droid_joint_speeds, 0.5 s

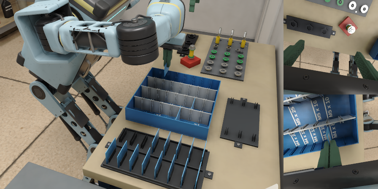R joints 132 20 -94 117 -80 86 6, 389 -34 108, 1 -1 -100, -100 1 -1, 1. L joints 149 56 -92 116 -65 103 -118, 419 260 245, -1 0 -100, 0 -100 0, 110. Torso joints 362. Base. Camera 605 -908 631, -27 75 -60, 94 34 0

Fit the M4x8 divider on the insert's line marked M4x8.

[-0.10, 0.00, -0.09, 0.02, -0.14, -0.07, 0.03, 1.00, 0.00, 0.00, 0.00, 0.00, 0.00, 0.00, 0.00, 0.00, 0.000, 0.000, 0.000, 0.000]
